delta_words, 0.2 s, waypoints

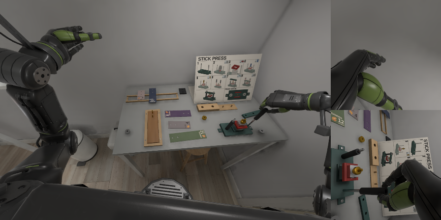R 464 396 324, 23 91 36, -82 -1 57, 5, tips 15 32 125, 16 59 126, 7 45 63, -10 42 56, -22 42 51. L -252 119 420, 61 5 79, 79 -4 -61, 96, tips 15 12 123, 21 -106 124, 4 -106 125, -13 -107 122, -28 -104 102. Base. Camera 577, 0 77 63, 100 0 0

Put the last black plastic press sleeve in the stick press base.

R down 24 close 5t501512496i502488496m500499501r500500500l501500500 L right 0 tipaway 0 B500500500
